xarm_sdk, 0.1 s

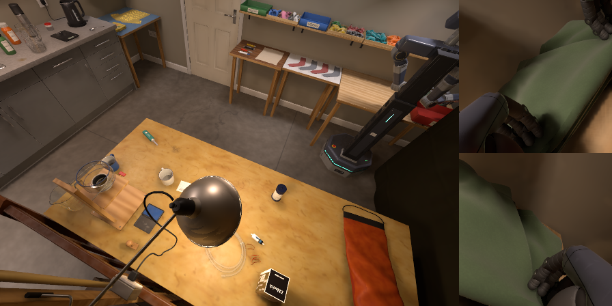R 444 -486 56, 18 -2 -98, 98 -12 18, 29, tips 15 25 124, 21 69 126, 4 70 125, -13 67 122, -29 72 110. L 423 -274 55, 20 -7 -98, -91 35 -21, 27, tips 15 -25 124, 21 -69 126, 4 -66 125, -13 -68 122, -28 -71 110. Base. Camera -1955 634 1127, 54 25 -80, 51 -86 7
right.set_servo_cartesian([443.7, -485.5, 55.8, 169.8, -0.1, 83.0])
right.set_gripper_position(259)
right.move_thumb(15.2, 25.2, 124.3)
right.move_index(20.6, 69.4, 125.8)
right.move_middle(4.0, 69.6, 125.1)
right.move_ring(-12.6, 67.4, 122.1)
right.move_little(-28.6, 72.3, 109.8)
left.set_servo_cartesian([423.5, -273.5, 55.2, -167.8, 0.2, -110.9])
left.set_gripper_position(237)
left.move_thumb(15.0, -25.3, 124.3)
left.move_index(20.8, -68.6, 125.8)
left.move_middle(4.0, -65.5, 124.8)
left.move_ring(-12.5, -68.1, 121.7)
left.move_little(-28.4, -70.6, 110.0)
base.move(0.0, 0.0, 0.0)

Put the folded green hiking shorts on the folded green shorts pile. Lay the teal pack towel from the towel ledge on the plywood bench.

right.set_servo_cartesian([447.0, -485.6, 57.8, 169.7, 0.0, 83.1])
right.set_gripper_position(324)
right.move_thumb(15.2, 21.2, 124.2)
right.move_index(21.2, 72.5, 125.1)
right.move_middle(3.9, 71.5, 125.0)
right.move_ring(-12.0, 72.4, 121.1)
right.move_little(-27.9, 73.1, 109.5)
left.set_servo_cartesian([426.3, -274.4, 57.2, -167.8, 0.1, -110.9])
left.set_gripper_position(347)
left.move_thumb(15.0, -21.7, 124.2)
left.move_index(20.8, -73.2, 124.6)
left.move_middle(4.1, -76.7, 124.4)
left.move_ring(-12.0, -71.4, 121.7)
left.move_little(-27.9, -74.4, 109.4)
base.move(-0.1, 0.1, 0.0)
